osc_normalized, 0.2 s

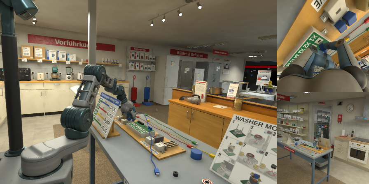R 630 382 84, 51 5 -86, 86 6 51, 0, tips 0 21 129, 17 0 155, 0 -19 96, -16 0 154. Base. Camera 147 -696 467, 43 89 -15, 90 -43 5

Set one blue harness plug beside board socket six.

[-0.001, -0.007, -0.019, 0.000, 0.000, 0.000, 1.00, 0.000, 0.000, 0.000, 0.000, 0.000, 0.000, 0.000, 0.000, 0.000, 0.000, 0.000, 0.000, 0.000, 0.000, 0.000]
